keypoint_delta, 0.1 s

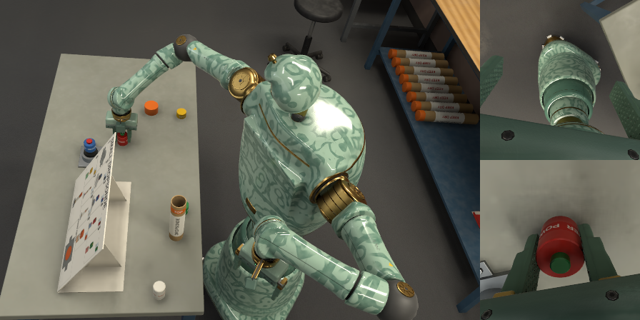R -252 1387 1236, -1 100 -1, 100 2 4, 38. L 199 1081 535, 0 100 0, -78 0 62, 110. Base. Camera 1409, 11 76 64, 99 -15 0

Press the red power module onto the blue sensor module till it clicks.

R500498499510500501491500500 L499500500 B500500500
